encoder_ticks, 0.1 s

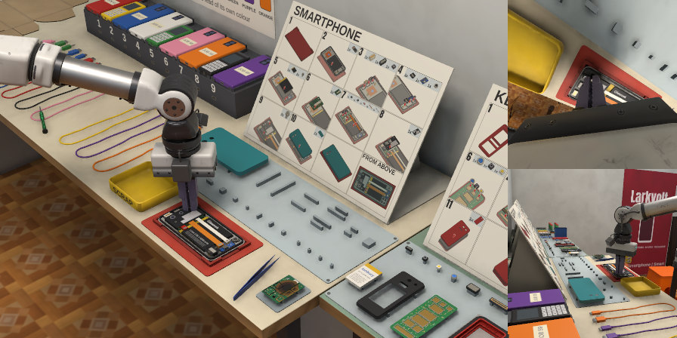R joints -47 100 105 108 85 72 92, 717 -41 24, 0 -1 -100, 49 -87 1, 4. Torso joints 619. Camera -232 -897 949, 67 49 -56, 57 -82 -5
1511,3184,3241,3275,3009,2871,3094,4,619

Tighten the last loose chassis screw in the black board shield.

1513,3171,3235,3267,3015,2884,3462,5,619
